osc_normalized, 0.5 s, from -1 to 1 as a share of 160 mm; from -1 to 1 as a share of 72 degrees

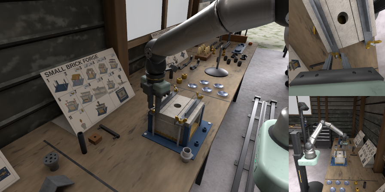R 516 150 154, 0 1 -100, -95 30 0, 28. Base. Camera 243 661 556, 45 -73 -52, -85 -53 0

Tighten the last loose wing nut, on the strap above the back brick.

[-0.005, 0.006, 0.000, -0.006, -0.003, -0.011, 0.54, 0.000, 0.000, 0.000]
